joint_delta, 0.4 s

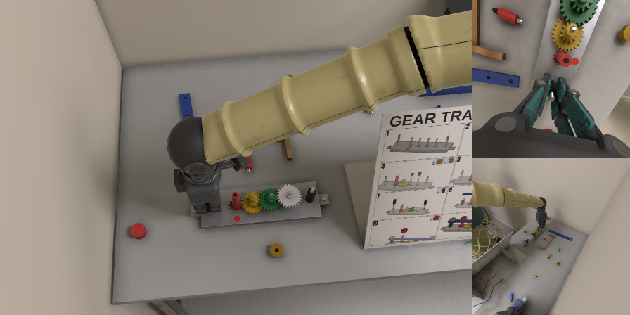R joints 110 1 56 89 -65 -60 -1, 707 197 48, -1 0 -100, -97 26 0, 12. Torso joints 604. Camera 392 237 829, 44 -14 -89, -34 -94 -2

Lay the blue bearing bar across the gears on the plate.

R500500500500500500500513
